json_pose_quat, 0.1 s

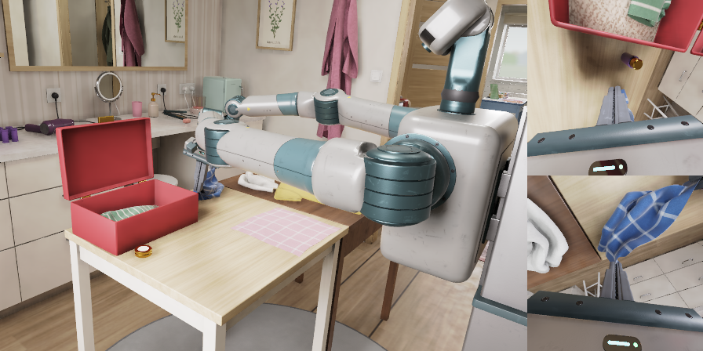R 919 -269 91, 40 0 -92, 46 87 20, 2. L 826 -95 66, 30 -12 -95, 91 34 25, 2. Base. Camera -112 859 534, 55 -78 -30, -80 -59 7
{"right": {"position": [0.919, -0.269, 0.091], "rotation": [0.197, 0.252, 0.946, 0.052], "gripper": 0.002}, "left": {"position": [0.826, -0.095, 0.066], "rotation": [0.160, 0.573, 0.803, 0.039], "gripper": 0.002}, "base": [0.000, 0.000, 0.000]}

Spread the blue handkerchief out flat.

{"right": {"gripper": 0.000}, "left": {"position": [0.821, -0.091, 0.083], "rotation": [0.151, 0.594, 0.788, 0.060], "gripper": 0.000}}
